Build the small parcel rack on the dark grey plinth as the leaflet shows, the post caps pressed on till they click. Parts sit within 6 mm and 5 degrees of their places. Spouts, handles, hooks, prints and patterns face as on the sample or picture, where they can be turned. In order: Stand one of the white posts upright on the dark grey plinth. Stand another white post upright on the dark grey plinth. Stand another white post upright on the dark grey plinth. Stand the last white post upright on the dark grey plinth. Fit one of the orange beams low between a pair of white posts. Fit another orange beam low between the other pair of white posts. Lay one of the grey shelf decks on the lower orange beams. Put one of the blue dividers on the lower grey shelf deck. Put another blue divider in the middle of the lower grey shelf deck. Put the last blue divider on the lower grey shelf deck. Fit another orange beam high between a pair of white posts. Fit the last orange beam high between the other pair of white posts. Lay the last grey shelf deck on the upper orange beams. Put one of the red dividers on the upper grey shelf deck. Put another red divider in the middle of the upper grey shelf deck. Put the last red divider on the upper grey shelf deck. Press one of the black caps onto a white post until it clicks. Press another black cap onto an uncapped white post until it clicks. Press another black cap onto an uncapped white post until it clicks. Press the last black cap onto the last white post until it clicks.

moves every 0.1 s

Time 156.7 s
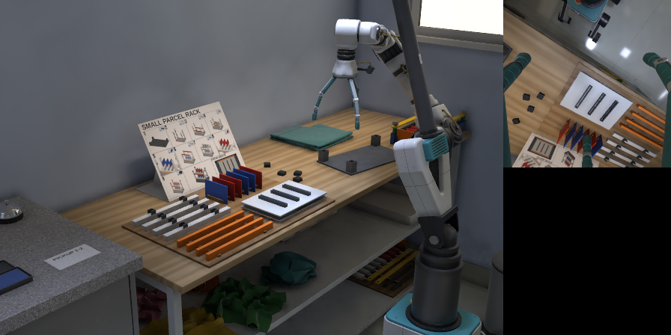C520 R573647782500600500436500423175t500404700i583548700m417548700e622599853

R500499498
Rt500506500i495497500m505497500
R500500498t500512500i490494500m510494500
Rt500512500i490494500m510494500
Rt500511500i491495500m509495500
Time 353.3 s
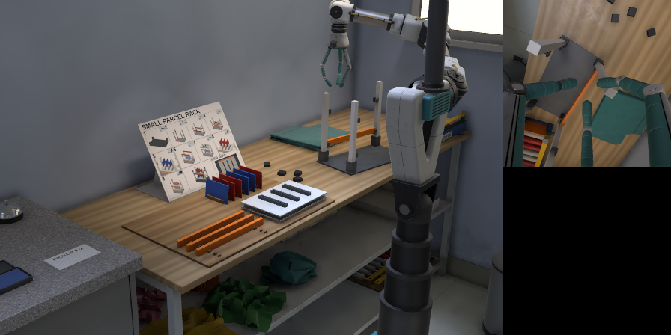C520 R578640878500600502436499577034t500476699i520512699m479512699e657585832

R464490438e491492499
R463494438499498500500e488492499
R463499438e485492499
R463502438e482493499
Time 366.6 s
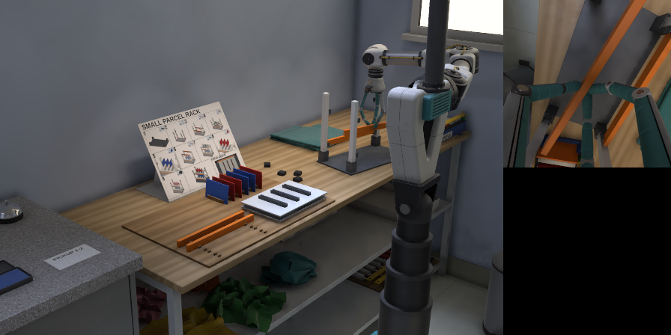C520 R619690893500600498448501586005t500485698i504503697m495503696e684608828

R500534498
R500517498
hold
R500500498
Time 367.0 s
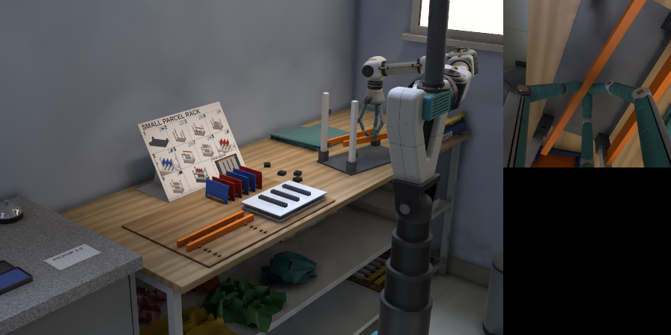C520 R619699893500600499448501586005t500485698i504503697m495503696e684610828

hold
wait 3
R499497497
hold
hold
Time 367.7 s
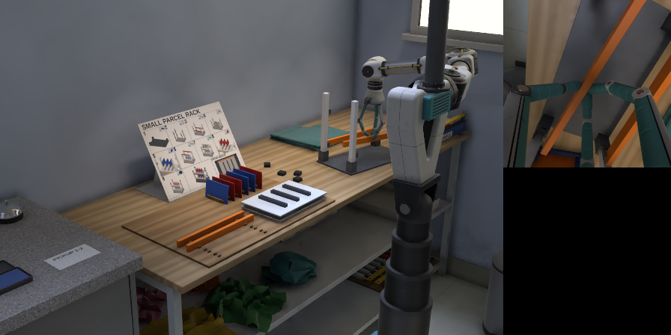C520 R619699893499600499448501586005t500485698i504503697m495503696e684610828

hold
R503496494501500500500
R506495490502500500500
R510495487502499500500
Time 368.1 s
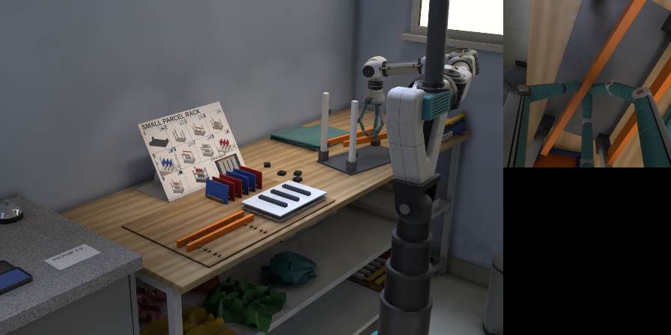C520 R620699892500600500448500586005t500485698i504503697m495503696e685610827

R513496486501498500500
R513497487500496500500
R511498488500494500500
R508498489500493500500
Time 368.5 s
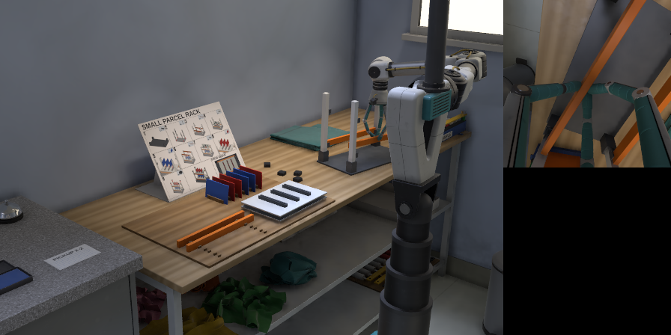C520 R624698888499600501445499584005t500485698i504503697m495503696e691611824

R506500489500493500500t500531486
R504503491500494500500
R502508493
R501511495
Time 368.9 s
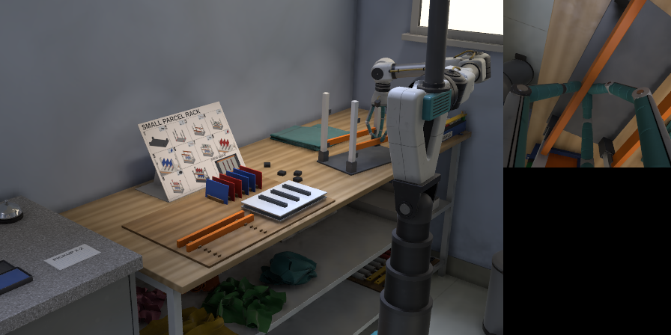C520 R625700885499600501439499580005t500485698i504503697m495503696e694612823

R501513497
R500512498500499500500
R500509499
R500505498
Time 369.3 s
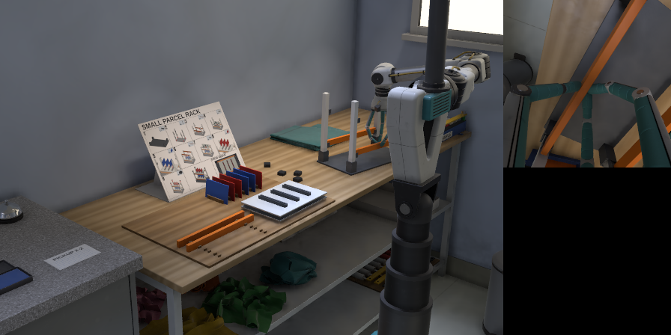C520 R626704885499600500438499579005t500485698i504503697m495503696e693613823

hold
R500500498
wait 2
Rt500516494i495491497m505491497
Rt500501500i500500501m500500501
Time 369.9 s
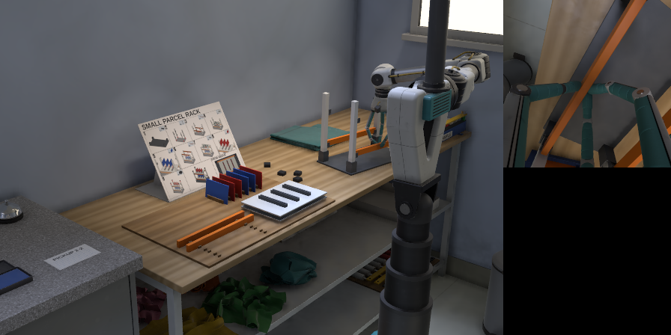C520 R626705885499600501438499579007t500484698i505504697m495504697e693613823

Rt500499500i501500500m499500500
Rt500499500i502500500m498500500
Rt500499499i502500499m498500499
Rt500498500i503501500m497501500
Rt500493501i512506501m489506501
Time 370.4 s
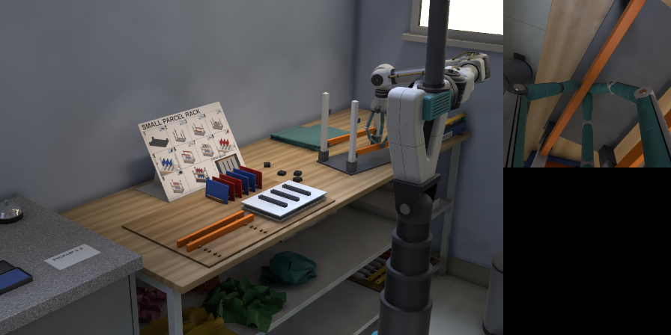C520 R626705885499600500438499579012t500481698i507505697m492505696e693613823

Rt500492501i513506502m488506502
Rt500496501m491504502
Rt500500501m496502502
Rt500503501i501501501
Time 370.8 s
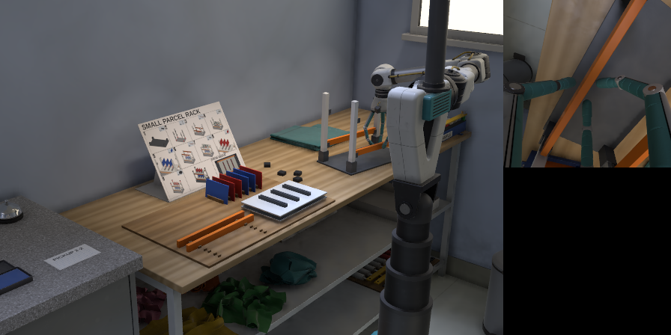C520 R626705885499600500438499579034t500474699i519511699m481511699e693613823

hold
Rt500501500
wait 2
R500492498
R500483498
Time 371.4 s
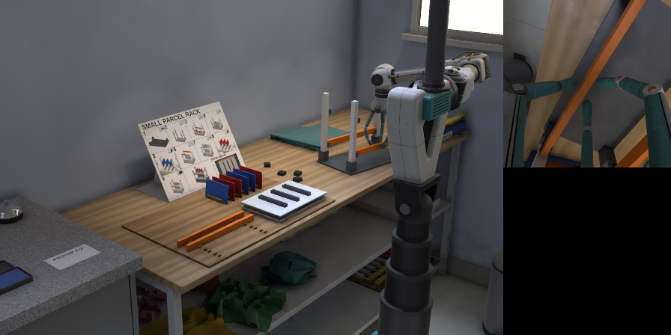C520 R626705885499600500438499579034t500477700i520512700m480512700e693613823

R500467498
R499452497
R497440496500499500500
R495433494500498499500
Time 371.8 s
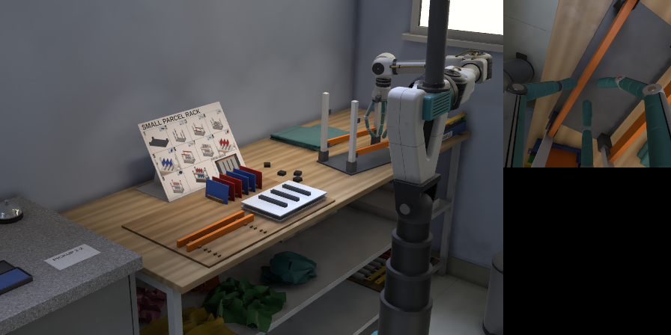C520 R625692884499600501438499579034t500477700i520512700m480512700e695612822

R492431491500496499500
R489431487499494499500
R485433483499492500500
R481435478500491500500
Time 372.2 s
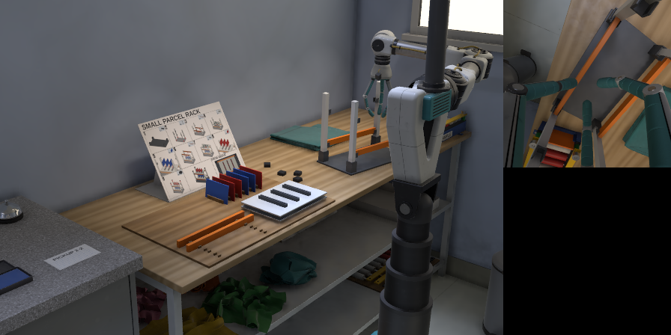C520 R622669881499600500434499575034t500477700i520512700m480512700e693609823

R476440473500488500500e487483505
R471445468500486499500e484481507
R465453462500483499500e483479507
R461462457499481499500
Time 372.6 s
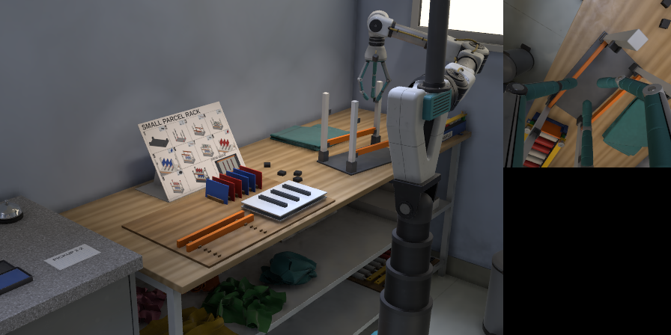C520 R613650872500600501423499564034t500477700i520512700m480512700e688603825

R457473453499478500500
R454482451499477500500
R453493449500477500500
R452501448500477500500
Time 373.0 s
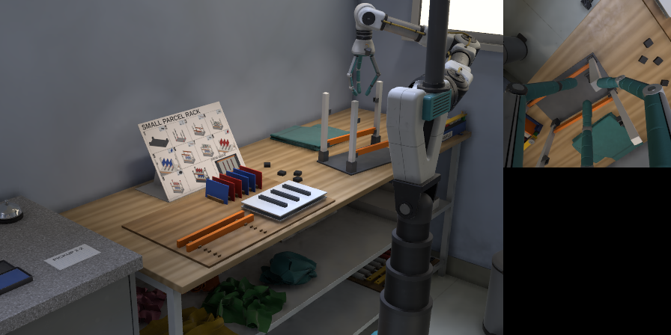C520 R600643858500600500411500545034t500477700i520512700m480512700e681597828

R452507448499476500500e476487507
R453512449499476500500
R454517450499477500500
R455521451499478501500
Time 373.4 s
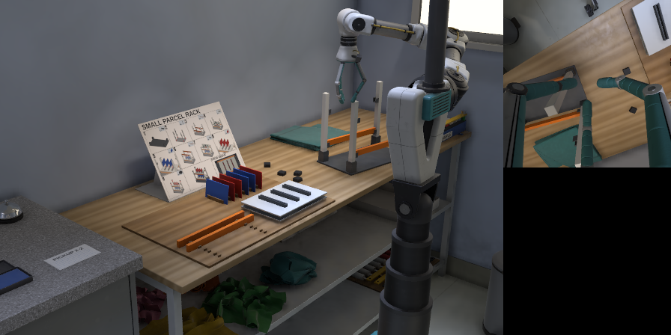C520 R581647839501600500401501515034t500477700i520512700m480512700e670593831

R456525452499478501500
R456527453500478501500
R457529453500478501500e460498506
R458531454500479500500e458499505
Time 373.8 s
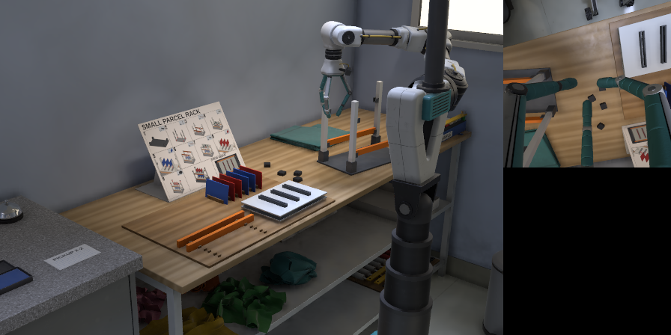C520 R566656824500600500401500489034t500477700i520512700m480512700e656591834

R459533454499479500500e456502504
R459535455499480500500e454506503
R460537456500480501500e453508501
R461538457500480501500
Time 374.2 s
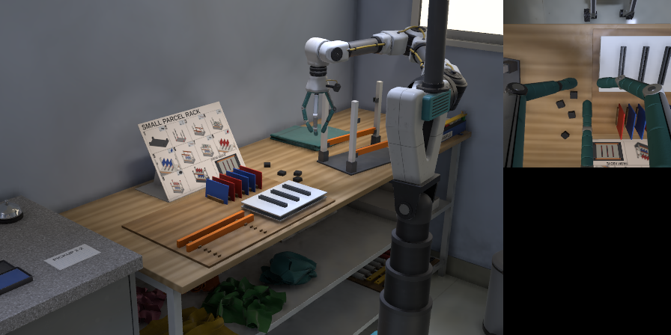C520 R552668809501600500406501466034t500477700i520512700m480512700e639592834

R462540458500481501500
R462541458500481501500
R462543459500482501500
R463544460500482501500e451522491
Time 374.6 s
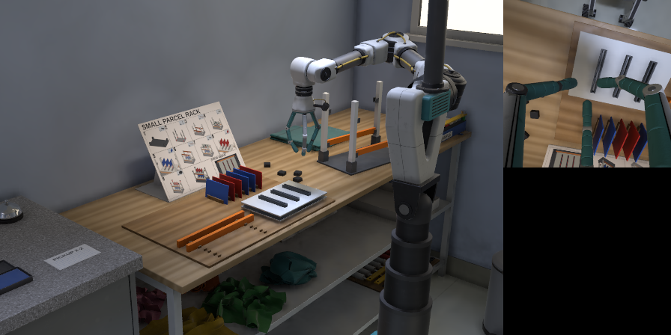C520 R539682795501600500416501446034t500477700i520512700m480512700e621597833

R465546462500482501500
R467548464500483501500
R472549468500485501500
R477548473500488501500e467527487
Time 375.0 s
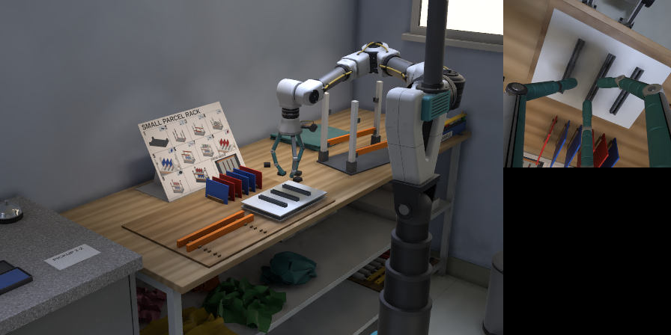C520 R528699783501600500428501430034t500477700i520512700m480512700e604606828

R485540482
R492529491500496501500
R498516497
hold
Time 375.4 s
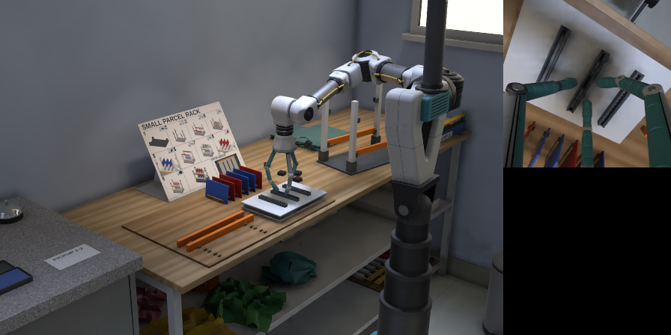C520 R524710779500600500433500426034t500477700i520512700m480512700e598612826

R501501498500500500500
hold
hold
R500499499
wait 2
R500500499
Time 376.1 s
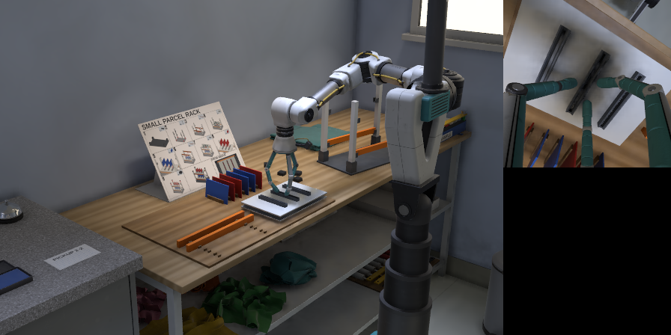C520 R524711779500600500433500425034t500477700i520512700m480512700e598612826

hold
hold
R500499499
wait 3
R500501497
R500503497
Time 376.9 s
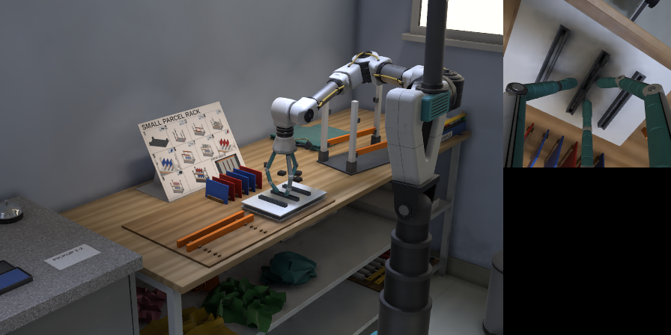C520 R524711779500600500433500425034t500477700i520512700m480512700e598612826

R500505497
R499506498
R500506498
R500506499
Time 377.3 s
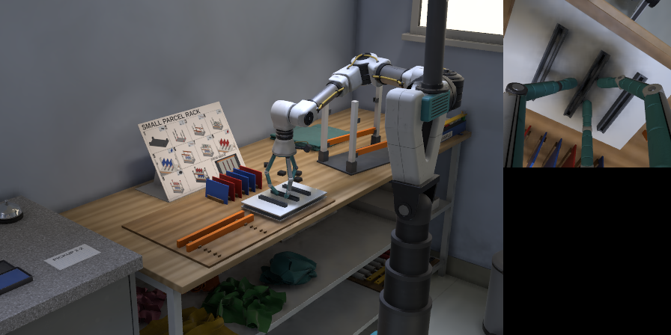C520 R524714779500600500433500425034t500477700i520512700m480512700e598614825

R500506499
R500506499
R501505498
R501499499
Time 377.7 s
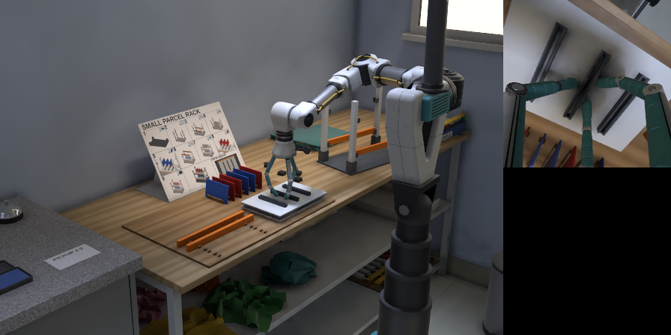C520 R523715779500600500433500425033t500477699i520512699m480511699e598615825

hold
Ri501500500
Rm499500500
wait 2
Rt500504500i497498500m503498500
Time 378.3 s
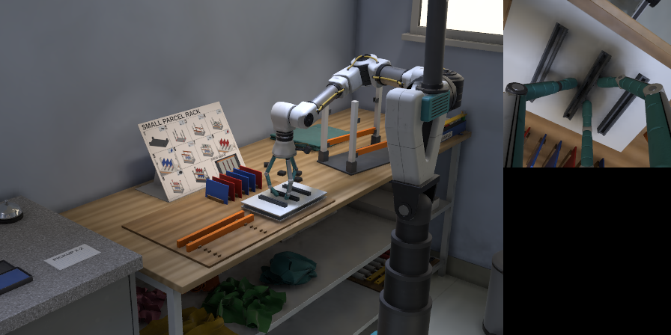C520 R524715779500600500433500425034t500477699i521512699m480512699e598615825

Rt500509500i492496500m508495500
Rt500507500i494497500m506497500
Rt500508498i490495497m510495497
Rt500516493i480488491m520488491
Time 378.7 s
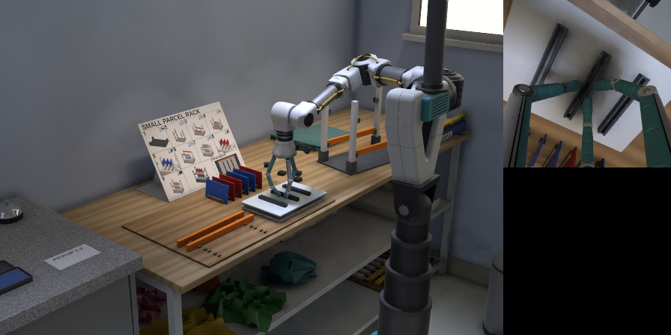C520 R524715779500600500433500425018t500484699i513508699m487508699e598615825

Rt500525489i471482485m529482485
Rt500525490i479483489m521483489
Rt500526490i483482491m517482491
Rm516481491
Rt500524490i484481490m516480490
hold
Ri485480490m515479490
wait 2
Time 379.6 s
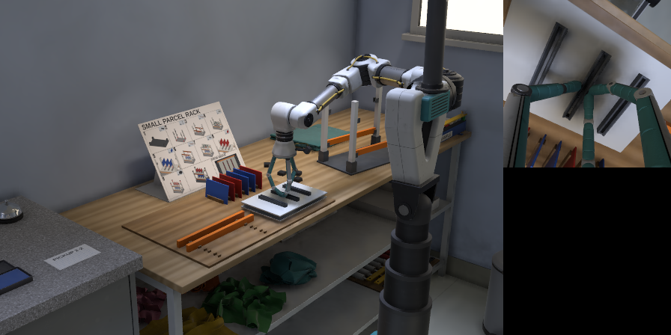C520 R524715779500600500433500425007t500484698i505505696m495505696e598615825

Rt500526490i486480491m514480491
R501497498
Ri488480491m513479491
hold
R500498498t500527490m512479491
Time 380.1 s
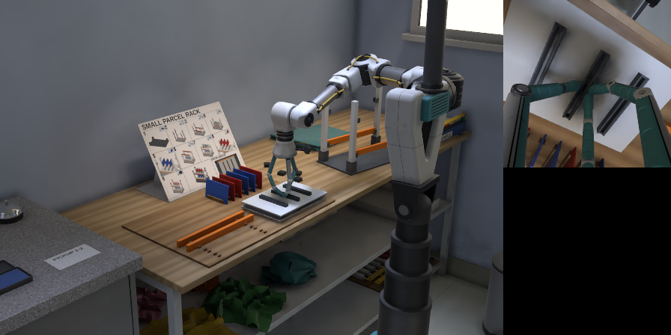C520 R524715779500600500433500425007t500484698i505505696m495505696e598615825

Ri489480491m511479491
hold
Rt500528489i490480492m510479491
R500493499
R500486499t500527490i478486488m522486488
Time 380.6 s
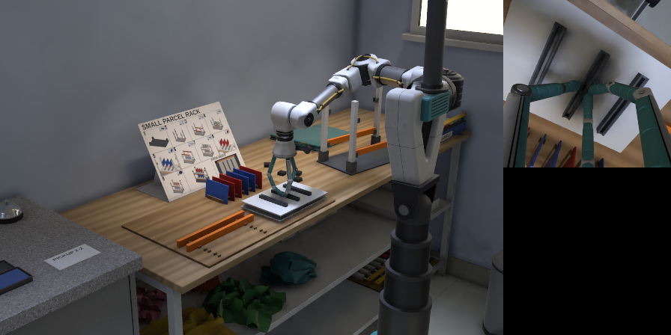C520 R524714779500600500433500425007t500484699i505505696m495505696e598615825

R500472499
R501456499
R503443503t500525490i479483487m521483487
R507435507e517464506
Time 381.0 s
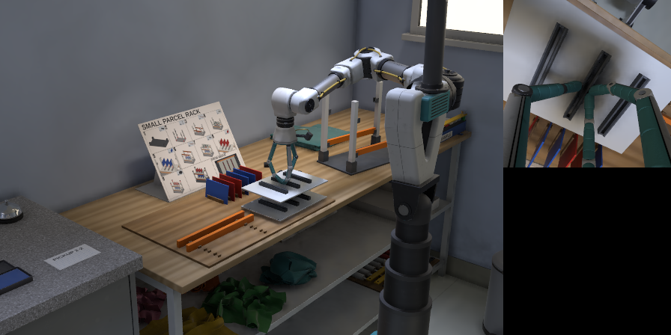C520 R524700779500600500433500425007t500485698i504506696m496506696e600609826

R512434513
R515435518500501500500
R520439524
R523441530e538473509
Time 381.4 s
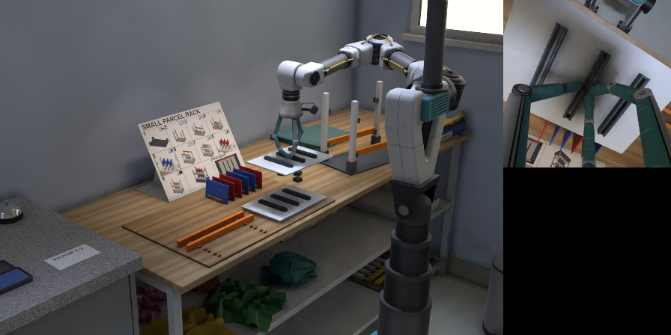C520 R529679786500600500433500426007t500485698i504506696m496506696e609597829

R527445534500502500500e542477509
R529448537e545479508
R531453540500502499500e547485508
R532456542500502499500i479482488m520482488e545488506
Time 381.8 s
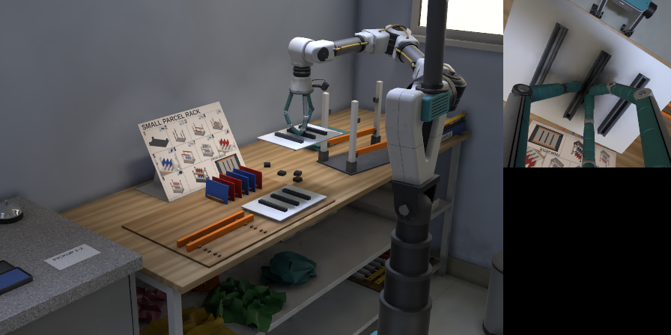C520 R539663800499600500431499427007t500485698i504506696m496506696e624590832

R533459544501502499500e545492505
R535461545501502499500e546495504
R536464546501502499500e543496502
R536466547e543498501
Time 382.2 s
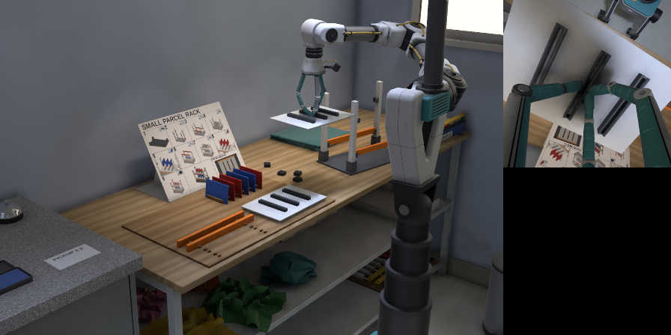C520 R551650816500600500429500429007t500485698i504506696m496506696e639587833

R537469548500502500500e541501500
R538470549500502500500e539502499
R539472549500503499500
R539474550501503499500
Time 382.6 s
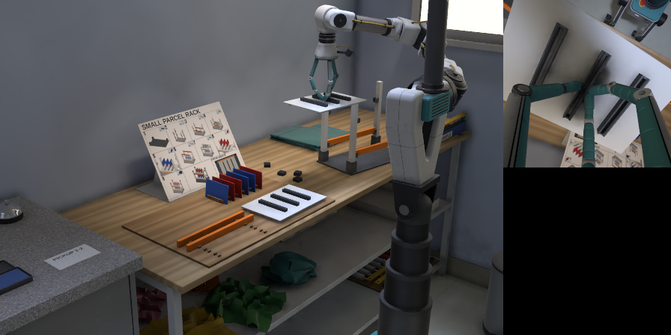C520 R564641833500600499428499431007t500485698i504506696m496506696e652587833

R539477551
R539479551501502500500
R540481551501502500500i479484488m521484488
R540482552501503499500e521506497
